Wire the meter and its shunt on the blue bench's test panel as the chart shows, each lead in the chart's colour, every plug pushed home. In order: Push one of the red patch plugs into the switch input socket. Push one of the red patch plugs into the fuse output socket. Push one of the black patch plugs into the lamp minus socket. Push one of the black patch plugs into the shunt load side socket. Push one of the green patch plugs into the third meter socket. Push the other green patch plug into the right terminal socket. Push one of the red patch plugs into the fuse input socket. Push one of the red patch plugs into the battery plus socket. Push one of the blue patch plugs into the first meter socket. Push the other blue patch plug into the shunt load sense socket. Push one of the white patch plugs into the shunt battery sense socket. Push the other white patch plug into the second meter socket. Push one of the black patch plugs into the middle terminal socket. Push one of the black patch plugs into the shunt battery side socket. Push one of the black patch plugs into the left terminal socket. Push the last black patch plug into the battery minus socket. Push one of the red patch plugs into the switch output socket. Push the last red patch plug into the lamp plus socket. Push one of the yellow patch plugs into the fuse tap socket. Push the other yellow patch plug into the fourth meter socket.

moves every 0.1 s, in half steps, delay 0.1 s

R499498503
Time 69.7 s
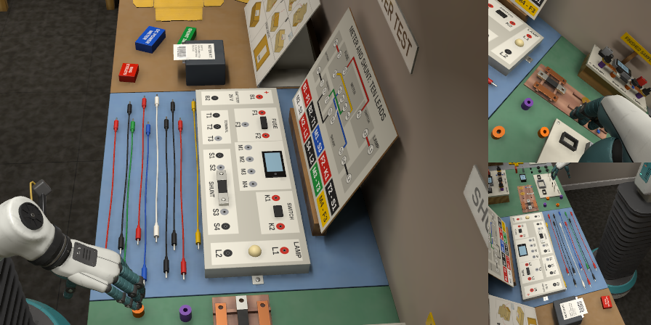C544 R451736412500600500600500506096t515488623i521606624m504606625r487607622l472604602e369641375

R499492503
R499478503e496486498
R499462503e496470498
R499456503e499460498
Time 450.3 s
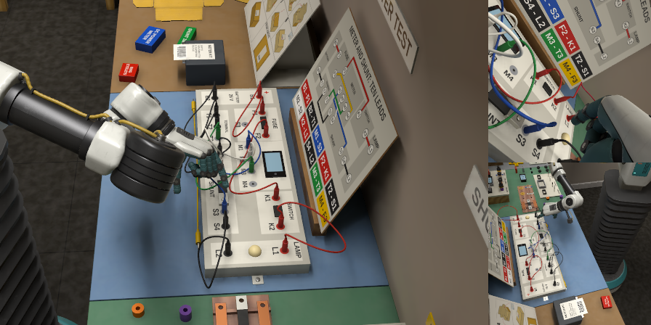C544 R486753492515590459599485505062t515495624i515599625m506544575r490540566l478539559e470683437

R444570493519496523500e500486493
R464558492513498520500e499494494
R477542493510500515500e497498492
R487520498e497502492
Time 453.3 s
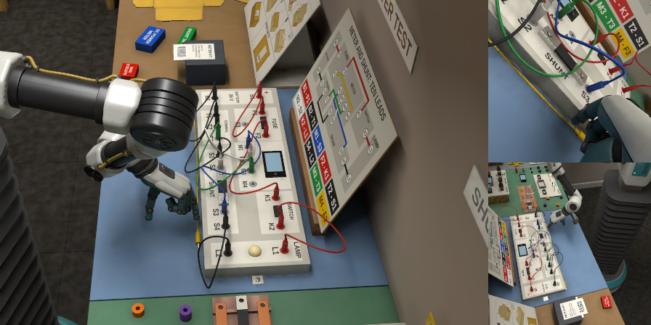C544 R473774490498597474600504507062t515495624i515599625m506544575r490540566l478539559e476669451

R493470500500502500500
R494474499
R496478500e440596408
R492484503e426616414
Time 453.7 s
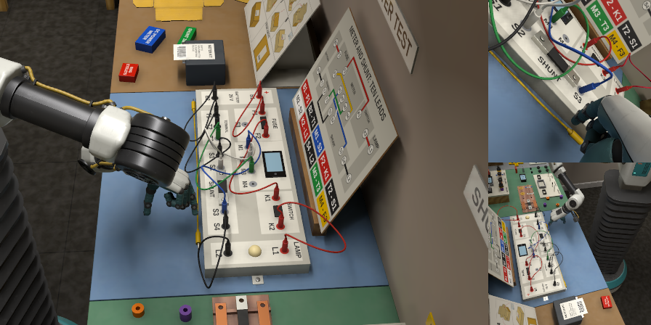C544 R473769490498596474600504507062t515495624i515599625m506544575r490540566l478539559e471678436

R490492504e446582451
Re474538481
hold
hold
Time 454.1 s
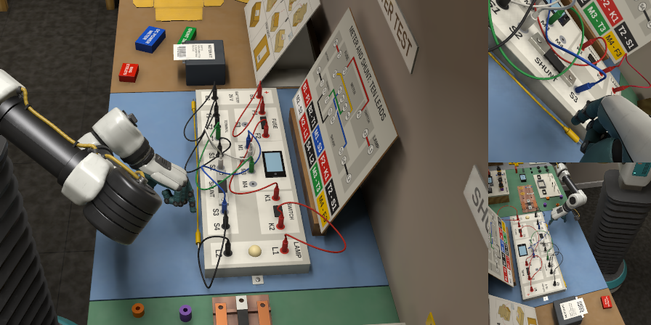C544 R471768490498596474600504507062t515495624i515599625m506544575r490540566l478539559e461694425

hold
hold
hold
R499498503e496506498
R503496505497500499500e485522495
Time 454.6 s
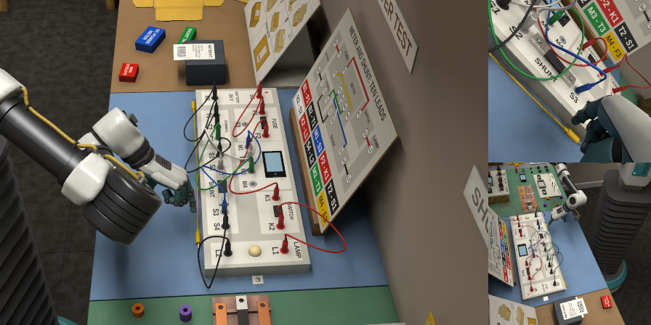C544 R472768490498597474600504507062t515495624i515599625m506544575r490540566l478539559e461694425

R508496505496500498500e473542491
R508498505493500497500e460560489
R505500504492500495500e449570494
R500502504492500498500
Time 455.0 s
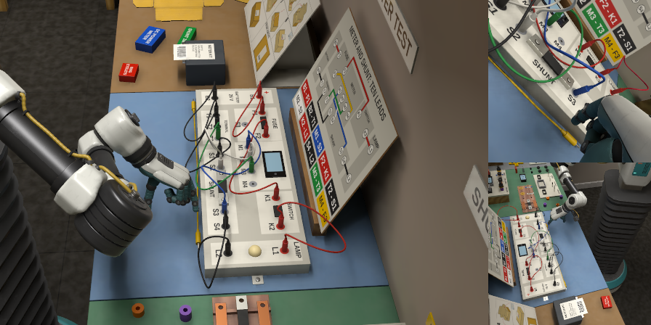C544 R473767490499596472600503507062t515495624i515599625m506544575r490540566l478539559e456701423

R496504505491500501500
R493504507492500503500
R492502505
hold
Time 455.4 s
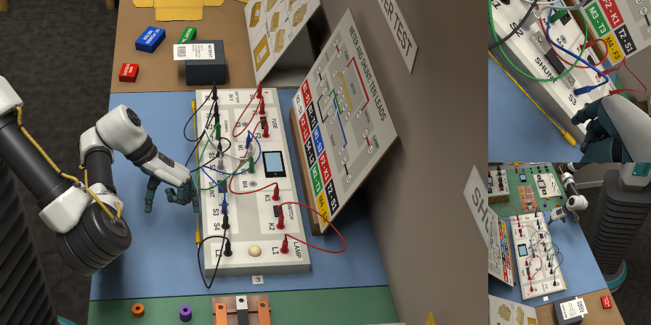C544 R473768490499594467600504507062t515495624i515599625m506544575r490540566l478539559e446715424

hold
hold
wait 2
R499498506
hold
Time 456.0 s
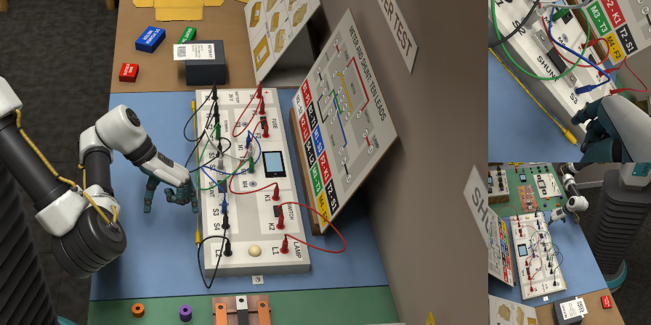C544 R473768490498594466600504506062t515495624i515599625m506544575r490540566l478539559e445716424

hold
hold
R499520506
R499540506499498498500
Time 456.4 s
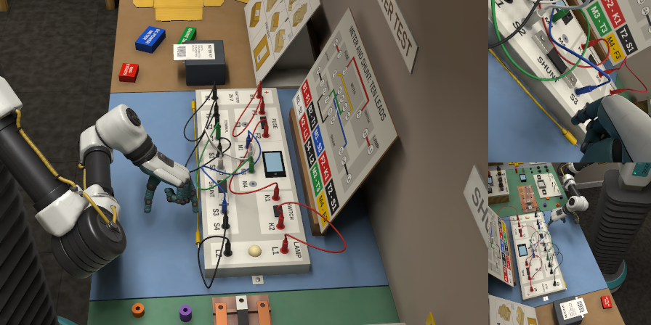C544 R473768491499594466600504507062t515495624i515599625m506544575r490540566l478539559e445716425

R496548505
R497540502
R498530501
R497520502
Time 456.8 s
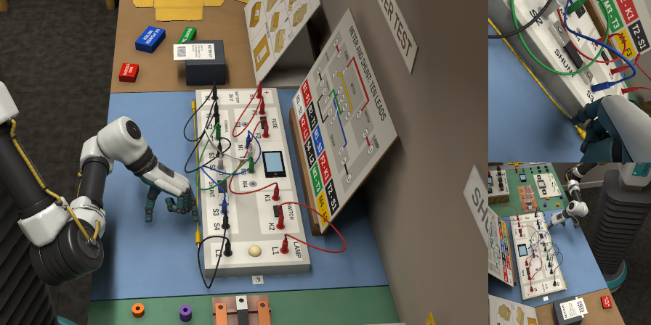C544 R473777491499594465600503507062t515495624i515599625m506544575r490540566l478539559e434726426

R479508501
R460502499
R445500499
R442498498i501496501
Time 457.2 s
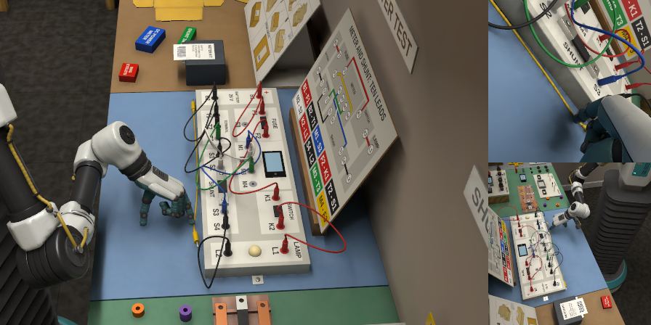C544 R469779490500594466600503507063t515495624i514602624m506544575r490540566l478539559e427730427

R442498498i501495502
R447496498i501495502
R461484498
R477472505501498502500
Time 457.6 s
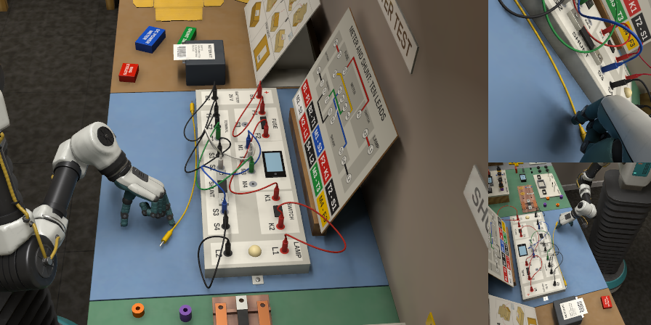C544 R458779490500594466600503507061t515495624i515599626m506544575r490540566l478539559e412736427

R490474530508490505500i500501499
R495486557517480508500
R497494575521474511500
R495496579524472511500
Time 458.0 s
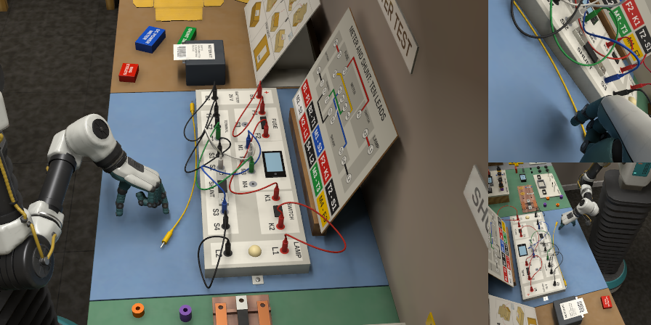C544 R456775496499596472598506516061t515495624i515598626m506544575r490540566l478539559e411737429

R495496579524472511500
R495496576524472511500
R495496576522474510500
R496498578525474510500
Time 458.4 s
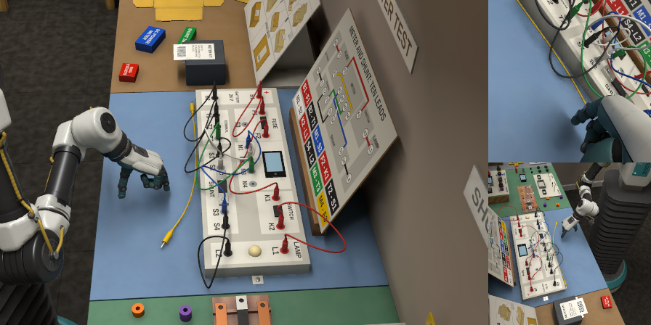C544 R456775512495599487593509536062t515495624i515599625m506544575r490540566l478539559e414738432

R496498578525472510500
R496496578525472510500
R495496576524472511500
R496498578524472511500
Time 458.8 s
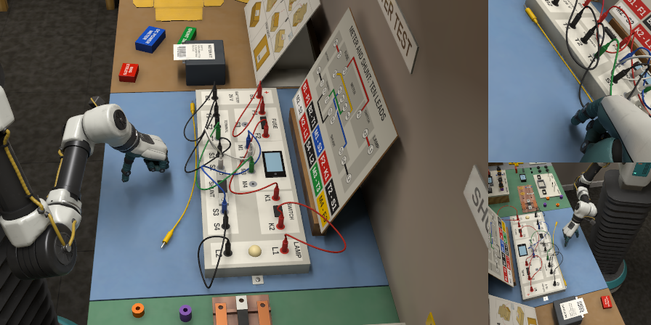C544 R455775527489599501584508554062t515495624i515599625m506544575r490540566l478539559e419738435

R496498578524472511500
R499498578522476510500
R506498588516484507500
R516498601508492502500
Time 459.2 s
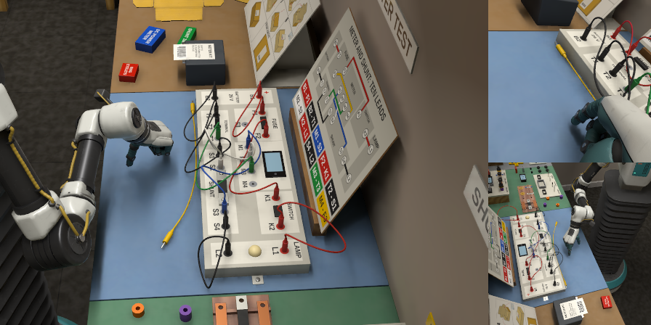C544 R454775543481597513572505569062t515495624i515599625m506544575r490540566l478539559e425738441

R520498612503496501500
R523500608
R533500588
R545500561
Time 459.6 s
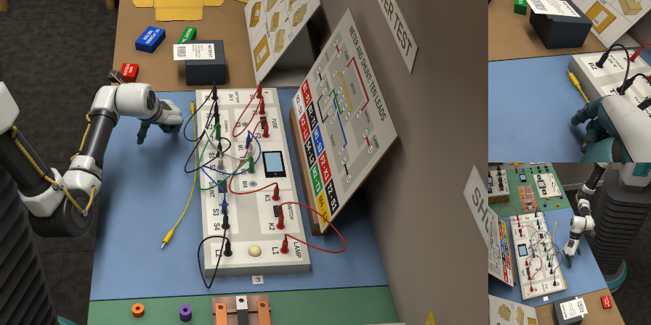C544 R459775564479597515570504571062t515495624i515599625m506544575r490540566l478539559e422743463

R552498545
R550498539
R536504527
R516510511
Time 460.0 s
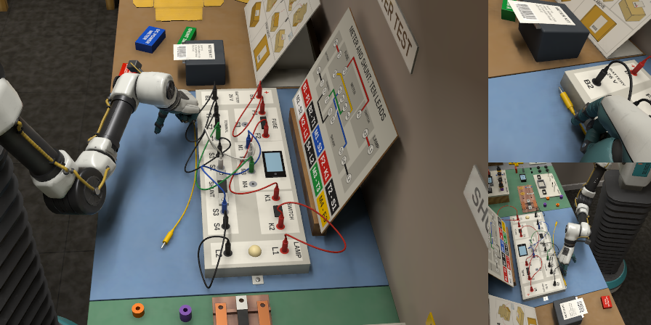C544 R469776573479597514570504571062t515495624i515599625m506544575r490540566l478539559e426740476

R506516501
R504514500
R502510499
Rr500501500
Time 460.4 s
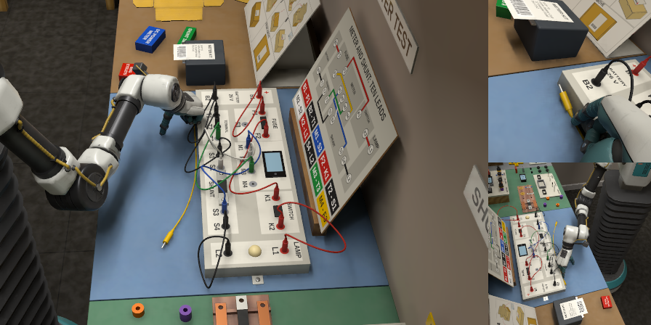C544 R471778574480597515571504571061t515495624i515598625m506544575r490539566l478539559e427740478

hold
R500506500499500503500r500501501
Ri500501500
hold
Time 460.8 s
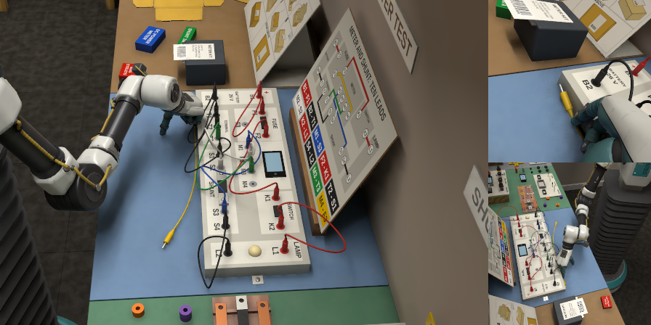C544 R471778574481597515571503571061t515495624i515598625m506544575r490540565l478539559e427740478

Ri499502500
hold
Rr501502502
hold
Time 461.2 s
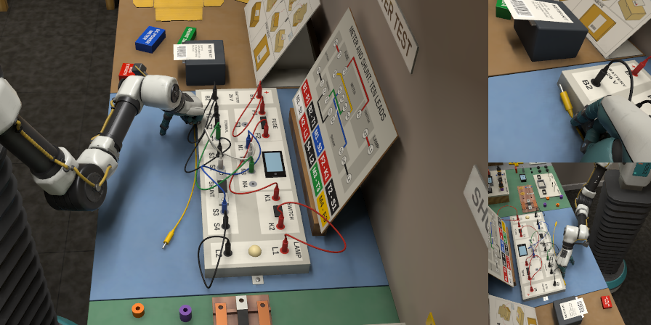C544 R471778574481597516571503571061t515495624i515598626m506544575r490540565l478539559e427740478

Ri500503499
Ri500503499
Ri500503499
Rr499501502
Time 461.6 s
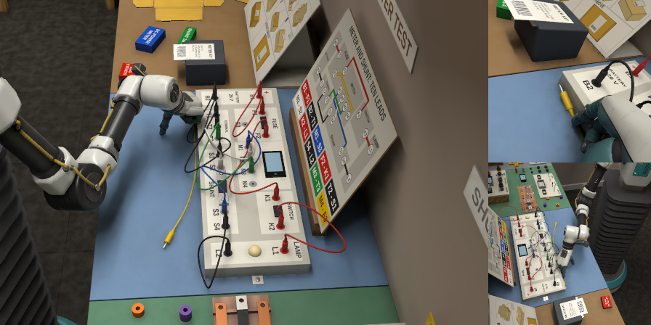C544 R470778574481597516570503571062t515495624i515600625m506544575r491540566l478539559e427740478

hold
hold
R494506499
R486506497r500502502
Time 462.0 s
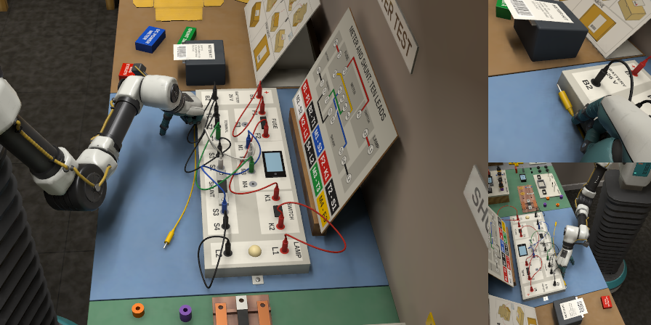C544 R471779574481597516571503571062t515495624i515600625m506544575r490540566l478539559e427740478

R473506498i500499500
R460504497
R445502494i502495501r500499500
R435502494i502493502r500499499
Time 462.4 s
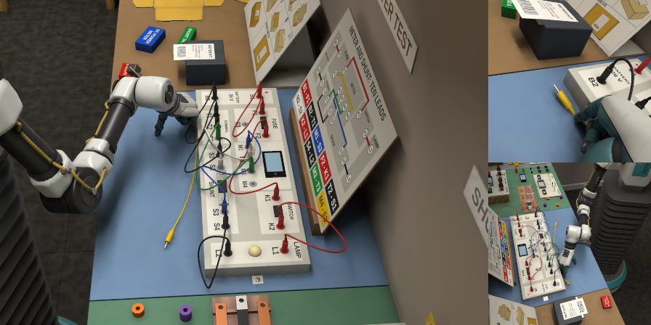C544 R466779574481597516571503571065t515495624i514605623m506544575r490542568l478539559e424741477

R433502495i502492503
R440500495i502491503r500499499
R459490495i502490503
R476478496i501490502
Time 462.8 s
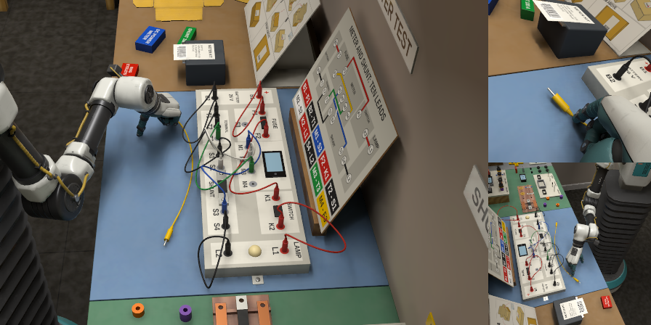C544 R455779573480597516571503571063t515495624i515601625m506544575r490540567l478539559e415744476

R487464498
R491458501i499502499
R494468499i499505499
Ri499505499
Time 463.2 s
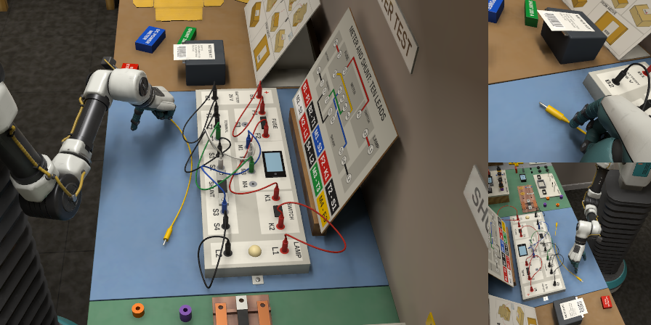C544 R453773573480597515571504571060t515494624i516595626m506544575r490540567l478539559e413744476

R497494499
hold
hold
hold
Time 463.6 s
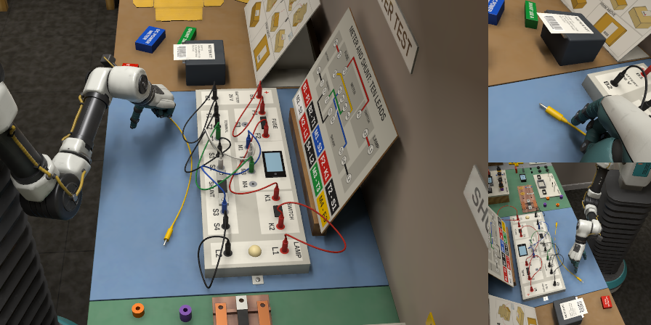C544 R453772572479597515571504571062t515494624i515598625m506544575r490540567l478539559e414744476

hold
hold
R499496498
hold
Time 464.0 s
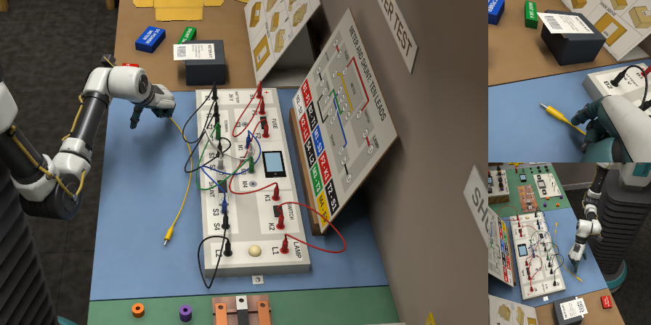C544 R453772572479597515570504571062t515494624i515598625m506544575r490540567l478539559e414744476

hold
R497498499
hold
hold
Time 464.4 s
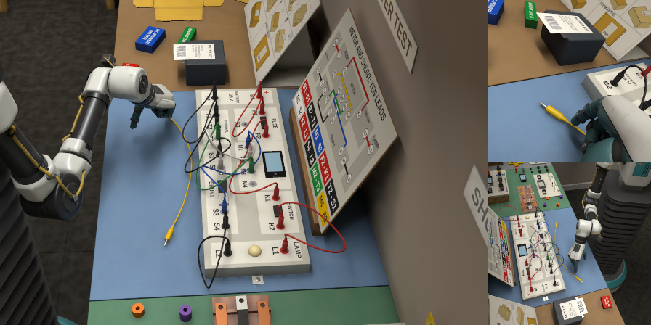C544 R453772572479597515570504571062t515494624i515598625m506544575r490540567l478539559e414744476

hold
hold
hold
hold
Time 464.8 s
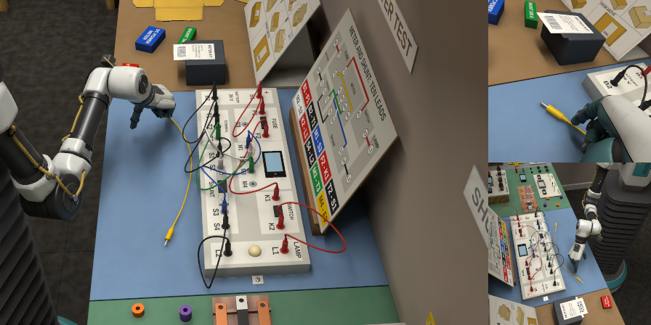C544 R453772572479597515570504571062t515494624i515598625m506544575r490540567l478539559e414744476

hold
hold
hold
hold
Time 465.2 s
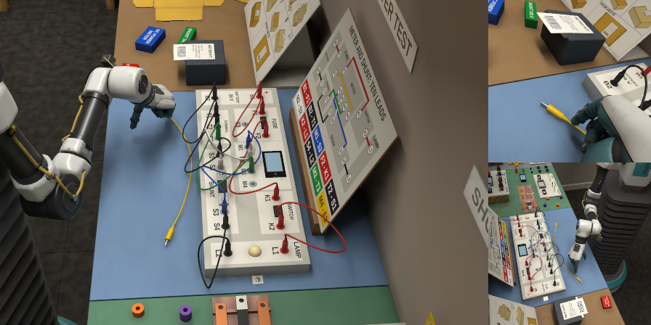C544 R453772572479597515570504571062t515494624i515598625m506544575r490540567l478539559e414744476

hold
hold
hold
hold
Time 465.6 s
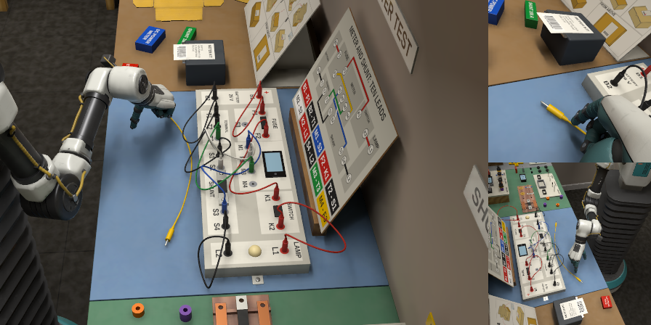C544 R453772572479597515570504571062t515494624i515598625m506544575r490540567l478539559e414744476

hold
hold
hold
hold
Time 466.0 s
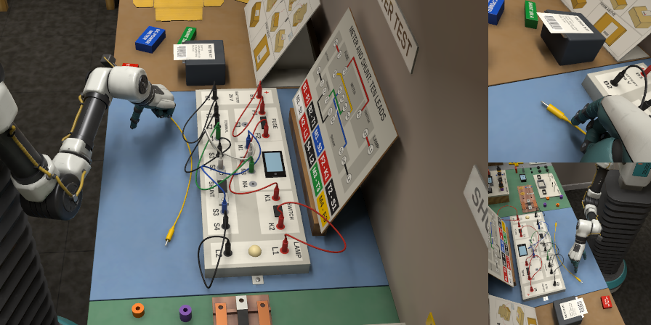C544 R453772572479597515570504571062t515494624i515598625m506544575r490540567l478539559e414744476

hold
hold
hold
hold
